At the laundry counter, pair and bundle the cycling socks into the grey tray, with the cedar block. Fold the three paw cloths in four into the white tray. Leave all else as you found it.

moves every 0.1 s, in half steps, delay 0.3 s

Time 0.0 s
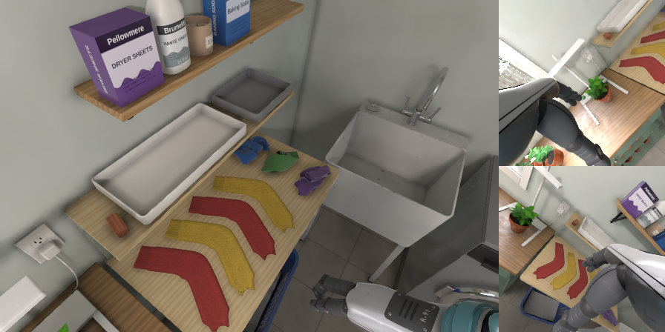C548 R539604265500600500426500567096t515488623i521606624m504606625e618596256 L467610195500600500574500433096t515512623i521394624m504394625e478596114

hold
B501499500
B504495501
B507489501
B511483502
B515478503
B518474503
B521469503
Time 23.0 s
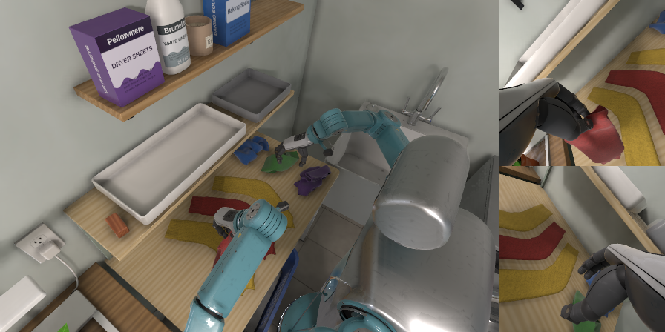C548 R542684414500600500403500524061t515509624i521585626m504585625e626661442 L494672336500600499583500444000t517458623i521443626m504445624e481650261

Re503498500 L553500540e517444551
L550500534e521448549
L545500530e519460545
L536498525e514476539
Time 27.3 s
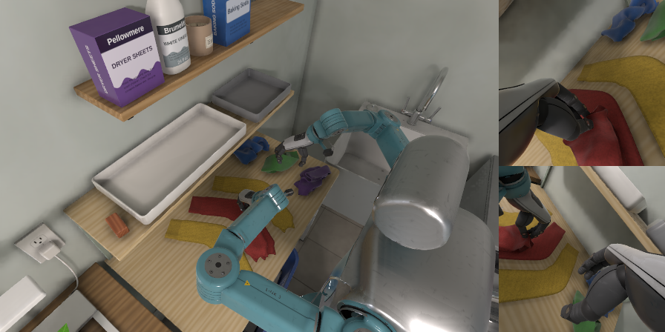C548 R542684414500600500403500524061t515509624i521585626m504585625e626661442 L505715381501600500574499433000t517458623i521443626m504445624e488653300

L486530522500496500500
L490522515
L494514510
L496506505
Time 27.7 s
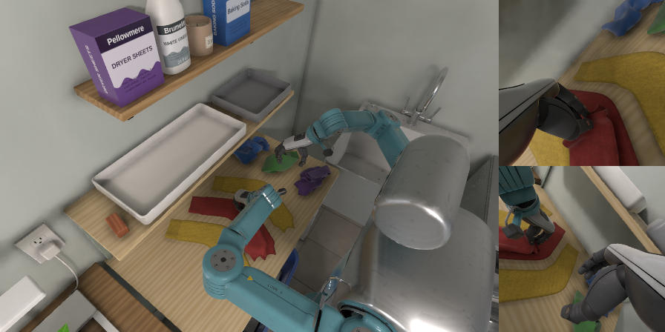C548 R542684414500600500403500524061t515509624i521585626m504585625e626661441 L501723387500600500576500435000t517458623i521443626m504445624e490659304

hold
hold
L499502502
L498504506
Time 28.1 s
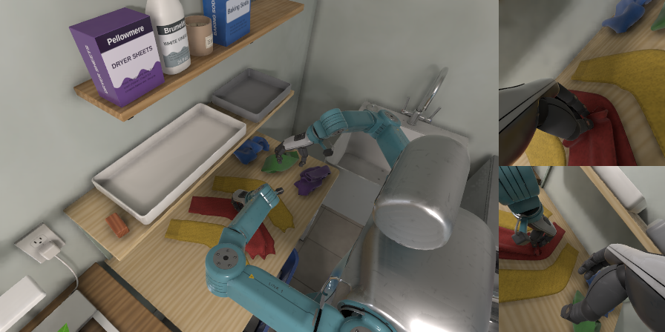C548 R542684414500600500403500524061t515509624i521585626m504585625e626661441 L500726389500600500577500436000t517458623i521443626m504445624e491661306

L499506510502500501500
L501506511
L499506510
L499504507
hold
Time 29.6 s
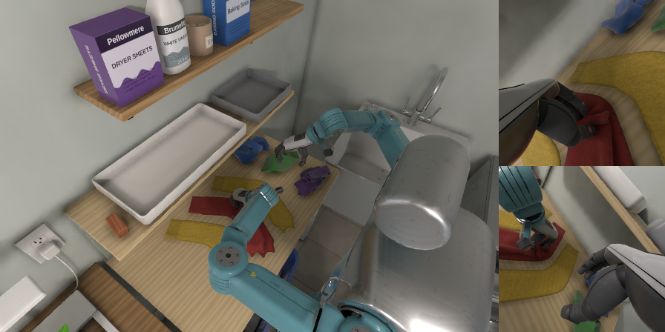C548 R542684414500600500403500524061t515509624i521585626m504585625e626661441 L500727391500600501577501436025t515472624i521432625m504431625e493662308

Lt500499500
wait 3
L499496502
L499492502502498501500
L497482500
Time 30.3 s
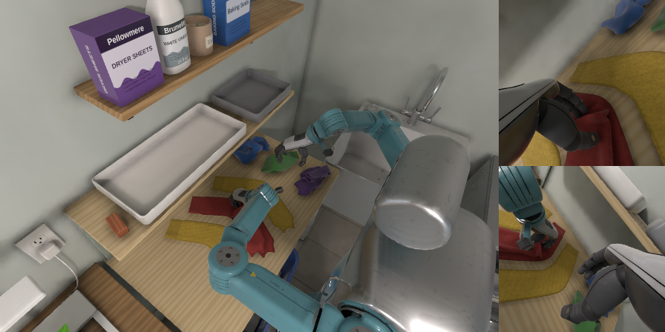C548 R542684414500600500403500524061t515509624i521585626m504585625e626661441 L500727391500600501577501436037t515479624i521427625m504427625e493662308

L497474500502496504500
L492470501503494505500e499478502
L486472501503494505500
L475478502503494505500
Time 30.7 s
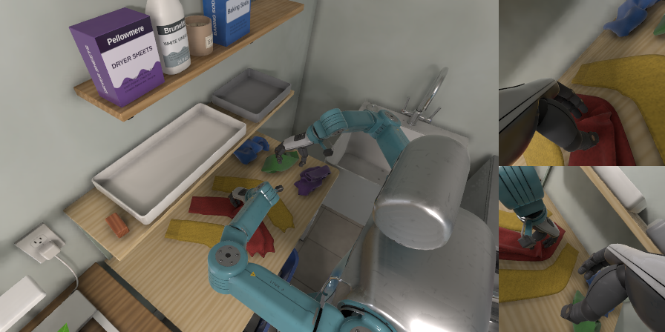C548 R542684414500600500403500524061t515509624i521585626m504585625e626661441 L499725391499600501577502437037t515479624i521427625m504427625e492661308

L466484503503492505500
L455492504503490505500
L449498504505488507500
L446502504505488507500
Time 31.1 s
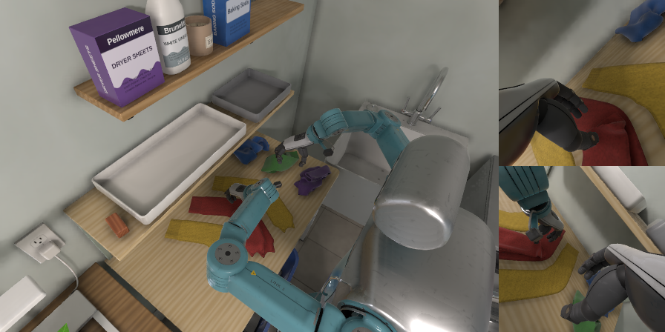C548 R542684414500600500403500524061t515509624i521585626m504585625e626661441 L495719392494600504580507441037t515479624i521427625m504427625e492658308

L445502506503488505500
L445506506502490504500e502502504
L447508507502492504500e503502505
L447512507502492501500e505508507
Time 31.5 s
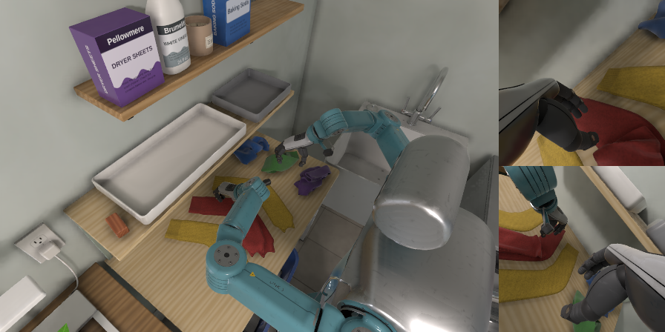C548 R542684414500600500403500524061t515509624i521585626m504585625e626661441 L484719393490599506585512448037t515479624i521427625m504427625e492658307

L447514507502492501500
L448516508502492501500
L448514508500492500500
L452514507498494499500
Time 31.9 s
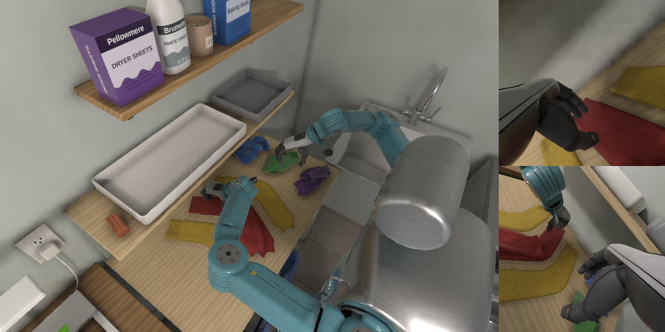C548 R542684414500600500403500524061t515509624i521585626m504585625e626661441 L472721394488599506588513454037t515479624i521427625m504427625e492659308

L458516506498496496500
L465516507498496493500
L474516506495498490500
L483516504495498490500
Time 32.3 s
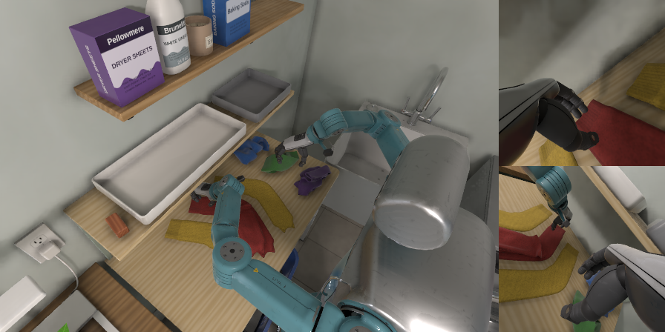C548 R542684414500600500403500524061t515509624i521585626m504585625e626661441 L461724396489599505590512458037t515479624i521427625m504427625e495663311

L487514502496500489500
L492510501496500492500
L496506502497500495500
L499502502500500497500
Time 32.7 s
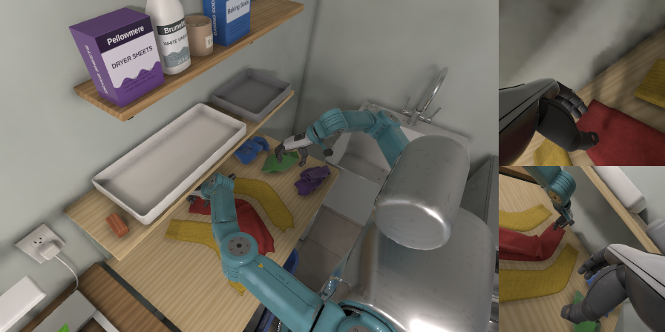C548 R542684414500600500403500524061t515509624i521585626m504585625e626661441 L456728397496600501592504460037t515479624i521427625m504427625e499666316

hold
hold
hold
hold
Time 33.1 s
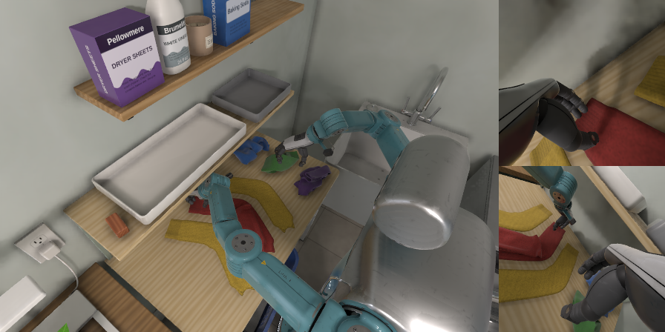C548 R542684414500600500403500524061t515509624i521585626m504585625e626661441 L456729397500600500592500460037t515479624i521427625m504427625e502667319

L500502500
L500504500
L500506500
L500506500
L500506500
L500506500
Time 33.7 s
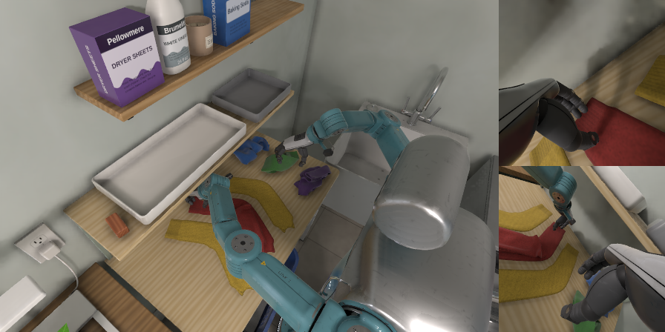C548 R542684414500600500403500524061t515509624i521585626m504585625e626661441 L456729397500600500592500460037t515479624i521427625m504427625e502667319

L500506500
L500506500
L500506500
L500506500t500497500i500502500m500502500
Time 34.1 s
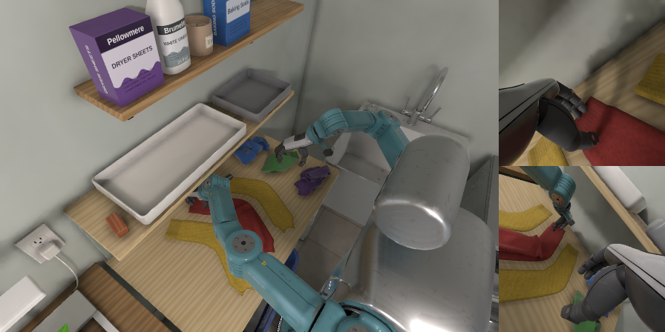C548 R542684414500600500403500524061t515509624i521585626m504585625e626661441 L455730397500600500592500460037t515479624i521427625m504427625e502668319

L500508500t500495499m500501500
Lt501486497i500508498m500504499
Lt502479494i500513497m500506498
Lt502478494i500514497m500507498
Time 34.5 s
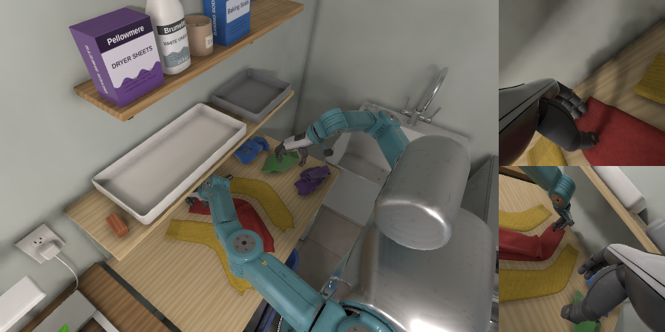C548 R542684414500600500403500524061t515509624i521585626m504585625e626661441 L455731397500600500592500460036t515479624i521428625m504428625e502668319

L503504500t502483494i499512497m500507499
Lt501493498i499506499m500505500
L500504500t500500501i500502500
Lt500503502i500500501m500500501
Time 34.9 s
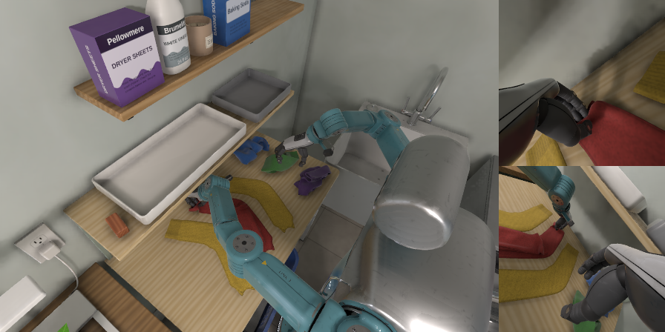C548 R542684414500600500403500524061t515509624i521585626m504585625e626661441 L455731397500600500592500460004t517457619i521442622m504435623e502668319

L500506500t499505503i500499501
Lt499505503i500498502m500499502
Lt499506503i500496502
Lt499509503i501494502
Lt499509503
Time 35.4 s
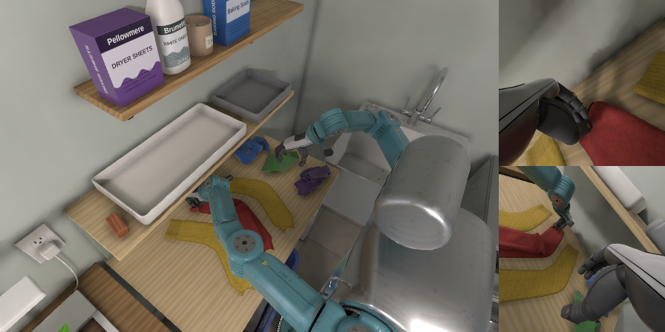C548 R542684414500600500403500524061t515509624i521585626m504585625e626661441 L455731397500600500592500460004t516460621i520443623m504438623e503668319

L501508498t500505502i501498502m500500502
L501508498t500501501i500499501m500499501
L501508498t501494498i500503499m500501499
L501508498t501490497i500506498m500503499
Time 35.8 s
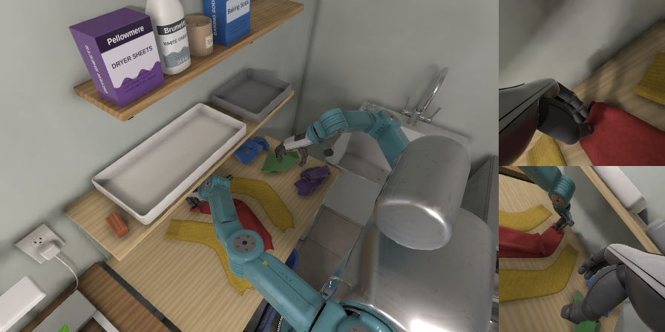C548 R542684414500600500403500524061t515509624i521585626m504585625e626661441 L455731397499600500592501460011t515464624i521439625m504438624e503668319

hold
Lt501488496i499508498m500504499
Lt502481492i499512495m500506498
Lt503476488i499516493m500508497
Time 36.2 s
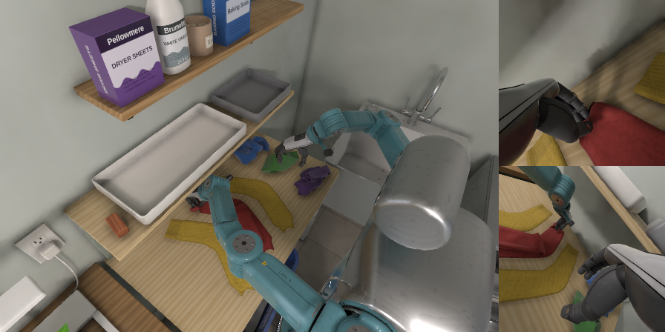C548 R542684414500600500403500524061t515509624i521585626m504585625e626661441 L455731397500600500592500460002t516458622i521443624m504440624e502668319

Lt503474487i499518492m500507497
L500506500t503473486i498519492m500506498
Li498519491
Lt505473485i499520491m501506497
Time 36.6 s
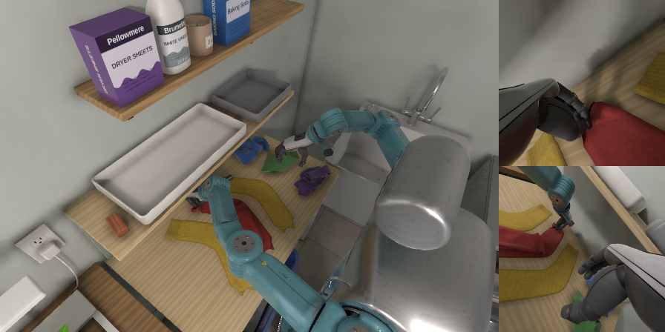C548 R542684414500600500403500524061t515509624i521585626m504585625e626661442 L455731397500600500592500460000t516456622i522444624m504446622e502668319

Lt507473485i503521491m501508497
hold
L502508501t505473485
Lm500508496
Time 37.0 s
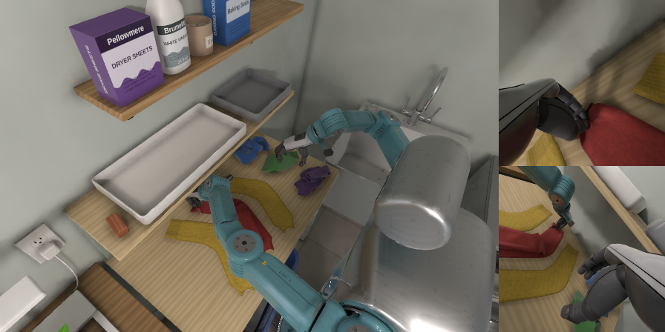C548 R542684414500600500403500524061t515509624i521585626m504585625e626661441 L455731397500600500592500460000t514455622i520444624m504445623e502668319

Lt506472485i499520490
hold
hold
Lm501508496
hold
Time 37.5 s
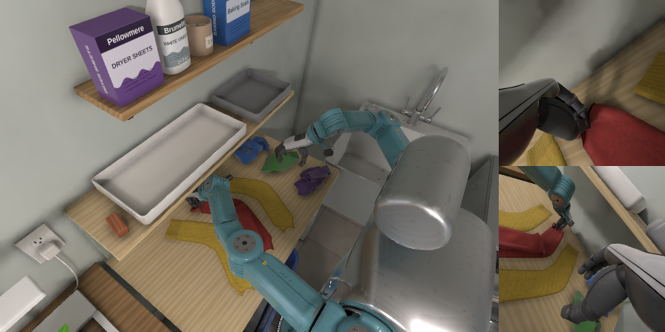C548 R542684414500600500403500524061t515509624i521585626m504585625e626661441 L455731397499600500592501460000t514455622i521445624m504446624e502668319

hold
L504500498500500503500
L508496496503502505500
L513488490505504510500
L520476486505504515500
L524466484509504521500
L526462482510506522500
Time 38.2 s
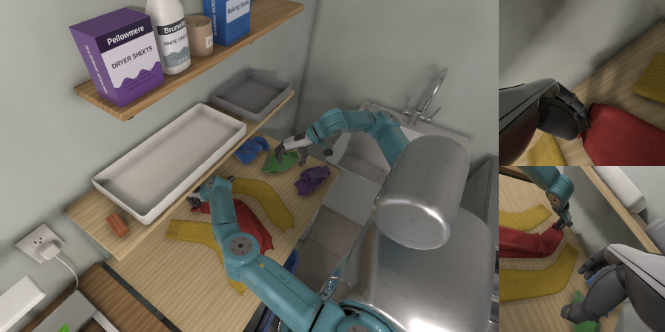C548 R542684414500600500403500524061t515509624i521585626m504585625e626661441 L456731397497600502591504459000t514455622i521445624m504446624e500668317

L528462479510508522500
L531464479512508520500
L532466478510508519500e480480468
L532468478510508516500e483480470
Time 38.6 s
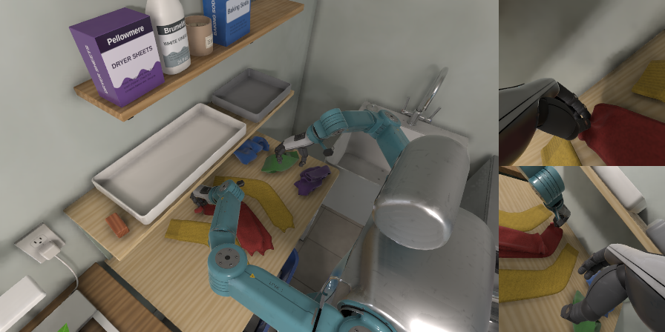C548 R542684414500600500403500524061t515509624i521585626m504585625e626661441 L461723393481598509587521456000t514455622i521445624m504446624e492664307

L535472477508508515500e486484473
L536474476507508514500
L535476474507508511500
L535478474505510510500
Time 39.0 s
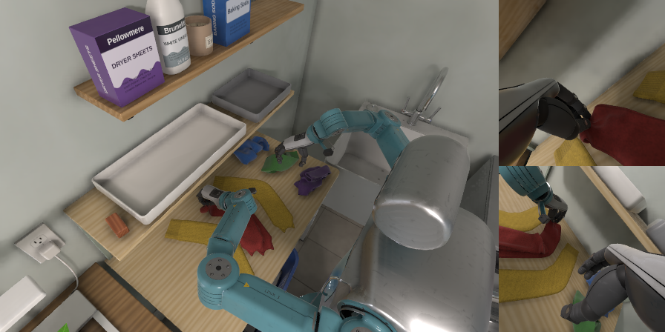C548 R542684414500600500403500524061t515509624i521585626m504585625e626661441 L468715389469593519581536453000t514455622i521445624m504446624e488660300

L538484474502510507500
L539488473502510504500e491488477
L540490471502512501500e493488478
L540492471500512500500e492490475
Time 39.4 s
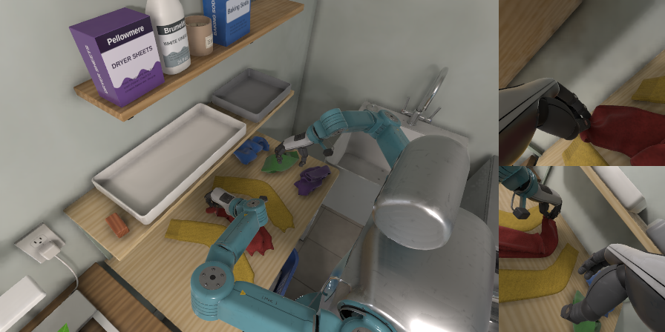C548 R542684414500600500403500524061t515509624i521585626m504585625e626661441 L475710383463589525574545450000t514455622i521445624m504446624e485658294

L537496471498512499500e492494475
L539500473498512499500e494496479
L539504473497512497500e496498483
L539508473495510496500e494500482
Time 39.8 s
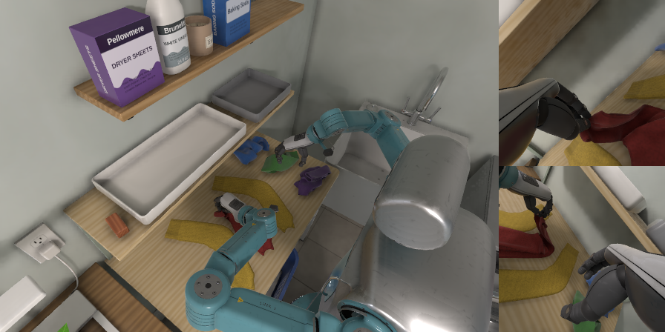C548 R542684414500600500403500524061t515509624i521585626m504585625e626661441 L484708377464588529569547444000t514455622i521445624m504446624e483656289

L537512471494510495500e496502483
L537514471494510495500e496504483
L537516471494510495500e498504487
L536518473494510495500e498502490
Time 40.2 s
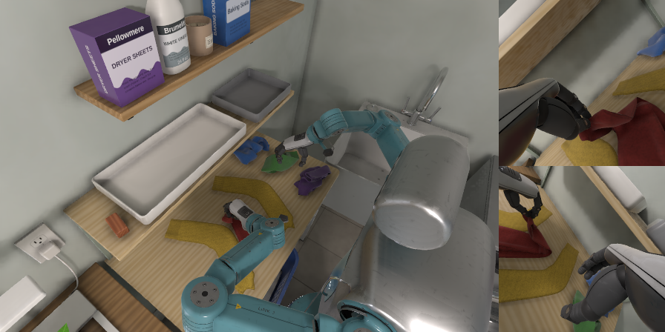C548 R542684414500600500403500524061t515509624i521585626m504585625e626661441 L493709371468590530565544438000t514455622i521445624m504445624e482656285

L535518474495510493500
L535522474494510492500
L532526475492510494500
L528528476490508494500
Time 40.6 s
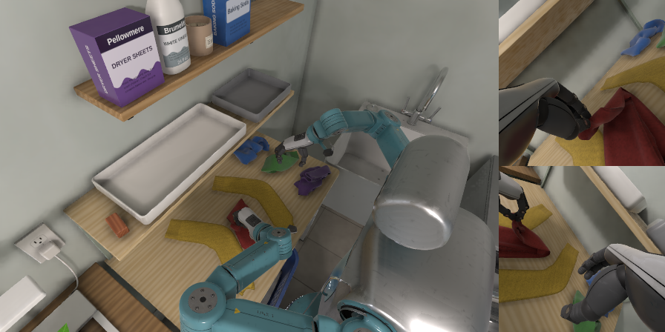C548 R542684414500600500403500524061t515509624i521585626m504585625e626661441 L501712365474592529561539431000t514455622i521445624m504445624e482656282

L528532476491508492500e500508494
L527532478491508492500e501506498
R500500500 L525530480492508494500
L521526484492508494500
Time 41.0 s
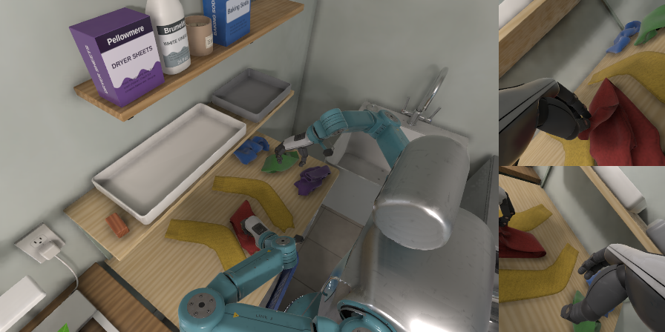C548 R542684414500600500403500524061t515509624i521585626m504585625e626661442 L508718360480595525558531425000t514455622i521445624m504445624e481659280

L515518489
L509510492497502497500
L504506495
L501502498
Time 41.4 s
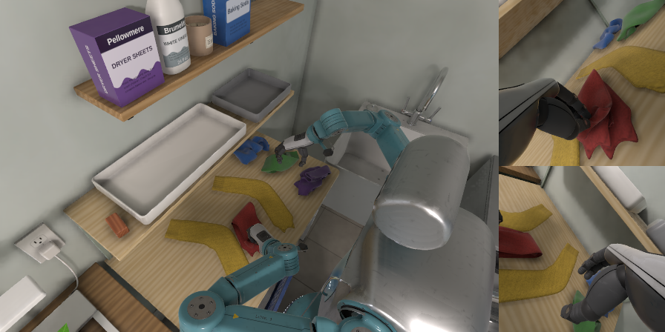C548 R542684414500600500403500524061t515509624i521585626m504585625e626661442 L513724355486597520555525420000t514455622i521445624m504445624e481661279

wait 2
L503500500
L506502502
L510504503
L512504502
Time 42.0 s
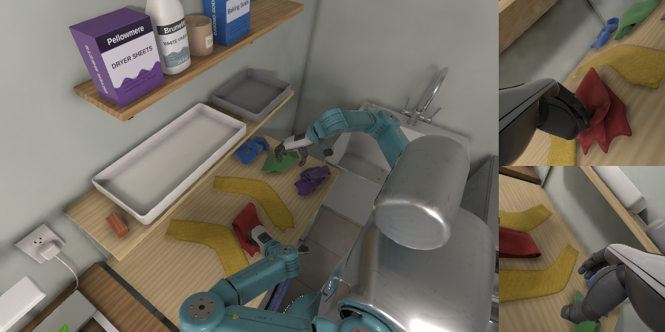C548 R542684414500600500403500524061t515509624i521585626m504585625e626661441 L514725355487597520555524420000t514455622i521445624m504445624e481662279

L511504499502502501500
L508502499
L504502501
hold
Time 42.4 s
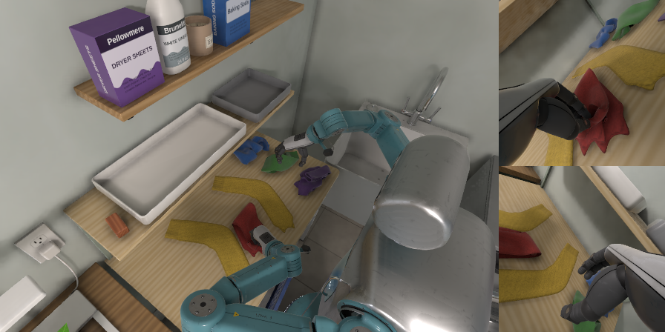C548 R542684414500600500403500524061t515509624i521585626m504585625e626661441 L516726355487597520555524420000t514455622i521445624m504445624e482663280

hold
hold
Lt505477488i499517492m500506497
Lt503494496i499505497m500498499
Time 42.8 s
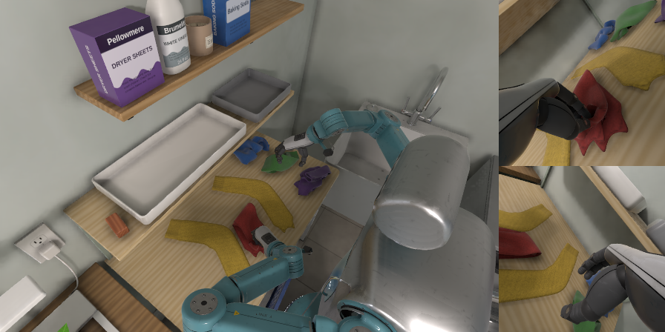C548 R542684414500600500403500524061t515509624i521585626m504585625e626661441 L517726355487597520554524420000t514455622i521445624m504445624e482664281

Lt501515502i499490501m500488502
Lt501522503i498484502m500485502
Lt502525503i499483501m500487501
Lt500513501i500492500m500494500
Lt500504500
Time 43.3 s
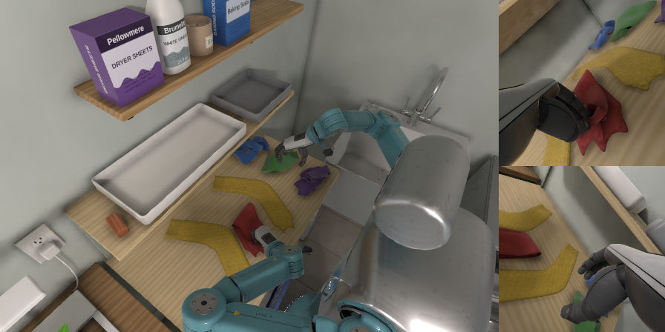C548 R542684414500600500403500524061t515509624i521585626m504585625e626661441 L517726355487597520554524419006t515460622i521441624m504438625e482664281

hold
Lt500499500
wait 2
L500496500t500506500i500494500m500494500
L501490498t500512500i500489500m500488500
L501482498497500500500t500514500i500486500m500486500
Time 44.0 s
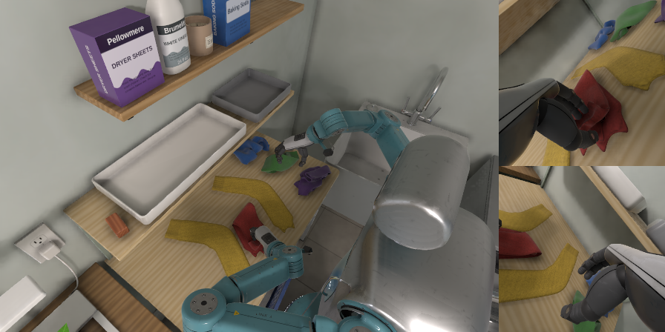C548 R542684414500600500403500524061t515509624i521585626m504585625e626661441 L517726355487597520554524419033t515477624i521429625m504429625e482664281

L503474500e499474507
L503468500497498497500
L502464501497498497500
L496466507495498496500
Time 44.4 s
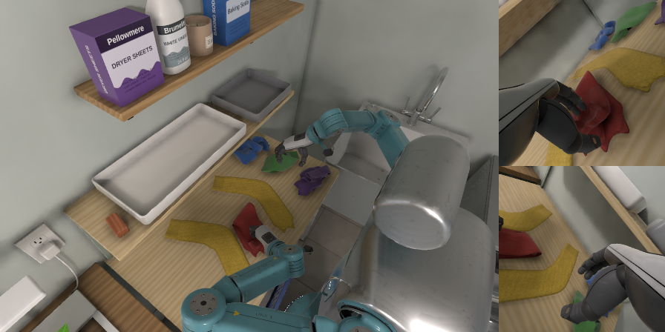C548 R542684414500600500403500524061t515509624i521585626m504585625e626661442 L517724355487597520554524419054t515487624i521419625m504419625e482662281

L493470515494498498500
L485476527494498498500
L481480534494498495500
L478482542494496495500e504474520
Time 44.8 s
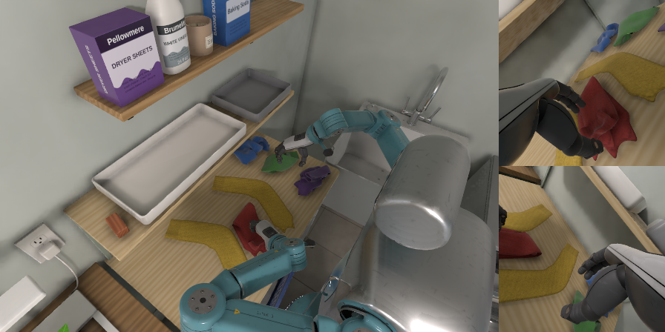C548 R542684414500600500403500524061t515509624i521585626m504585625e626661441 L517717355488598517555521419063t515492624i521414625m504414625e482656282

L477482543494496495500
L475482545494496495500
L475484542494496495500
L478484539495496496500
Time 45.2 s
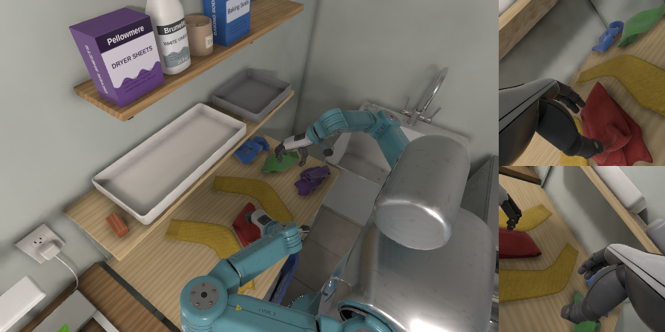C548 R542684414500600500403500524061t515509624i521585626m504585625e626661441 L514713362491599512558515420063t515492624i521414625m504414625e482651285

L483488533495496496500
L488492524497498497500
L491494513498498499500
L495496506
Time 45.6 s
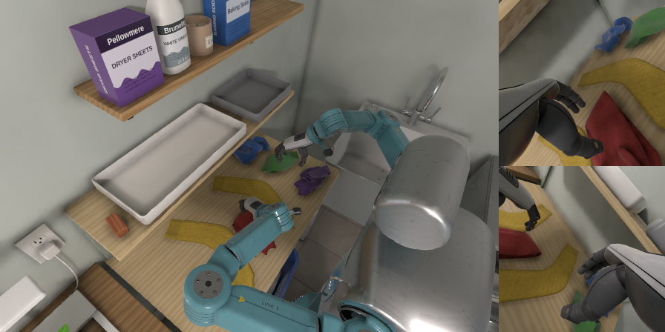C548 R542684414500600500403500524061t515509624i521585626m504585625e626661441 L508709371494600507561509421063t515492624i521414625m504414625e484648289

hold
hold
hold
L497506503
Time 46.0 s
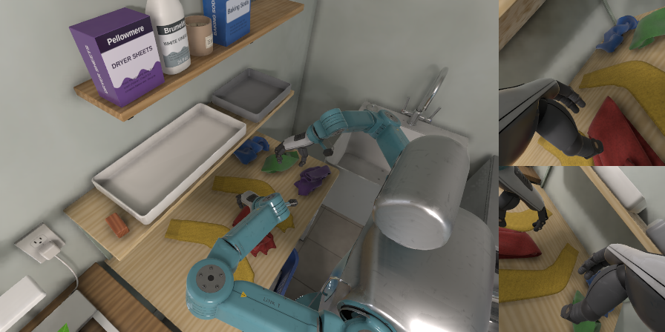C548 R542684414500600500403500524061t515509624i521585626m504585625e626661441 L507708374496600505562507422063t515492624i521414625m504414625e485647292

L496510507498498499500
L491518513497496497500e505502515
L487524518497496497500
L485530521495496496500
L483534523495494496500
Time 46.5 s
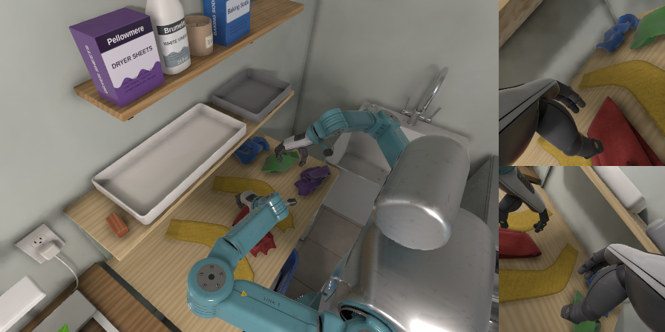C548 R542684414500600500403500524061t515509624i521585626m504585625e626661441 L506709376496600505563506422063t515492624i521414625m504414625e485648292

L485536521497494497500
L489534517497496497500
L492532509
L496532505
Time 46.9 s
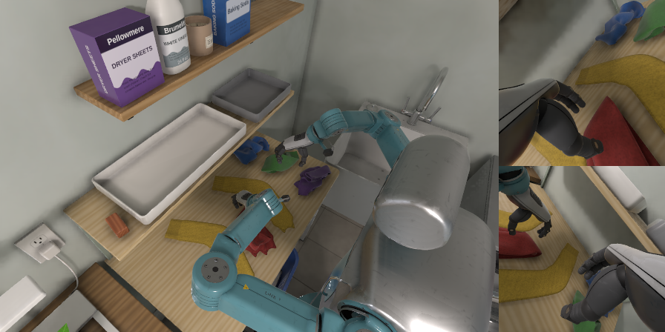C548 R542684414500600500403500524061t515509624i521585626m504585625e626661441 L503716380499600501566502425063t515492624i521414625m504414625e486651296

L497528503
L497522503
L499516502
L500510500
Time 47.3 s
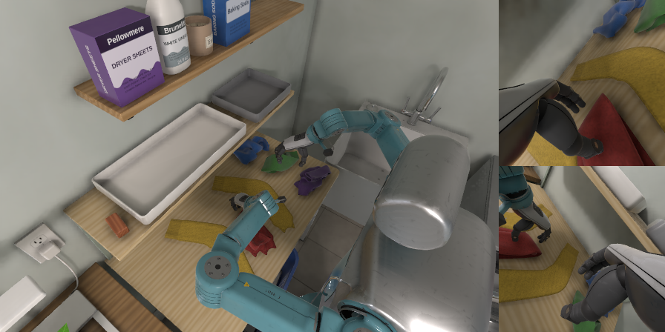C548 R542684414500600500403500524061t515509624i521585626m504585625e626661441 L501723382500600500567500426063t515492624i521414625m504414625e487656299

L500506500
hold
hold
hold
